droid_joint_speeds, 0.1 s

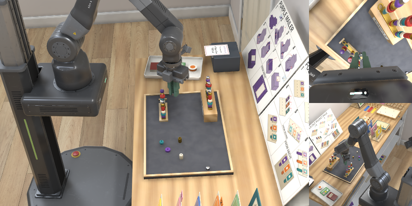R joints 4 37 103 0 39 -64, 467 -97 107, 1 0 -100, 86 -50 0, 11. Torso joints 488. Camera 597 -1517 1244, -11 76 -64, 99 9 -6

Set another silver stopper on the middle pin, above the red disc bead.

[0.04, -0.32, 0.29, 0.00, 0.03, -0.04, 1.00, 0.000]
